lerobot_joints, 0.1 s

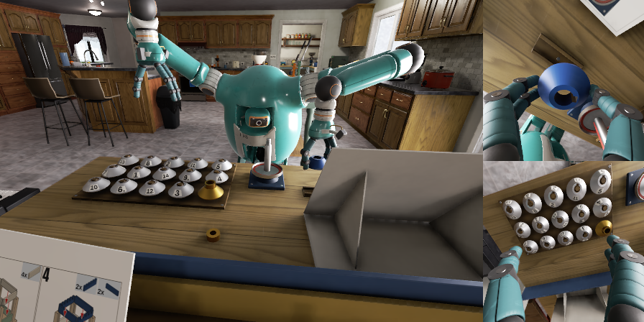R joints 151 72 -104 89 -56 98 134, 492 -231 308, 0 0 -100, 0 100 0, 126, tips 0 -75 146, 12 74 147, -12 74 147. L joints 137 94 -114 129 -76 74 11, 389 285 102, 0 1 -100, 71 -71 -1, 72, tips 0 46 146, 12 -43 146, -12 -43 147. Torso joints 414. Base. Camera 1119 260 423, -86 -28 -42, -31 95 0
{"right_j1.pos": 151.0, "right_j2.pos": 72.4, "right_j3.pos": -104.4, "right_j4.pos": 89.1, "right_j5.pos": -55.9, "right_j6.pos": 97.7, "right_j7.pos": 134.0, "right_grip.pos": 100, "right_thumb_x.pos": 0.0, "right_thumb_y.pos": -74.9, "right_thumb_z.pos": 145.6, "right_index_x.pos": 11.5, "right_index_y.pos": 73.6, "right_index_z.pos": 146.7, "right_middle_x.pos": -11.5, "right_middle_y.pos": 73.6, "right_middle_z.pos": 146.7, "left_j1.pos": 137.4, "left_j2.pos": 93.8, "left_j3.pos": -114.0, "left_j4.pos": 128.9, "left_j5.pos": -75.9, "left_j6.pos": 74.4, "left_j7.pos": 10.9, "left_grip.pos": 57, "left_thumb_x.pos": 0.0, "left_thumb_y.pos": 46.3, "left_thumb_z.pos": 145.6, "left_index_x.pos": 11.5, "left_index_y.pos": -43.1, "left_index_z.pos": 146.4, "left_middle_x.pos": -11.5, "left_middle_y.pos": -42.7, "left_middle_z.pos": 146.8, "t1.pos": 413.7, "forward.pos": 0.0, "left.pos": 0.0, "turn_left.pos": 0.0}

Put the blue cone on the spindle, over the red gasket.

{"right_j1.pos": 151.1, "right_j2.pos": 72.4, "right_j3.pos": -104.4, "right_j4.pos": 89.1, "right_j5.pos": -55.9, "right_j6.pos": 97.7, "right_j7.pos": 134.0, "right_grip.pos": 100, "right_thumb_x.pos": 0.0, "right_thumb_y.pos": -74.9, "right_thumb_z.pos": 145.6, "right_index_x.pos": 11.5, "right_index_y.pos": 73.6, "right_index_z.pos": 146.8, "right_middle_x.pos": -11.5, "right_middle_y.pos": 73.6, "right_middle_z.pos": 146.8, "left_j1.pos": 138.0, "left_j2.pos": 92.5, "left_j3.pos": -111.7, "left_j4.pos": 129.1, "left_j5.pos": -74.2, "left_j6.pos": 75.8, "left_j7.pos": 3.3, "left_grip.pos": 45, "left_thumb_x.pos": 0.0, "left_thumb_y.pos": 31.3, "left_thumb_z.pos": 144.6, "left_index_x.pos": 11.5, "left_index_y.pos": -31.7, "left_index_z.pos": 145.6, "left_middle_x.pos": -11.5, "left_middle_y.pos": -30.5, "left_middle_z.pos": 145.9, "t1.pos": 413.7, "forward.pos": 0.1, "left.pos": 0.0, "turn_left.pos": 0.0}
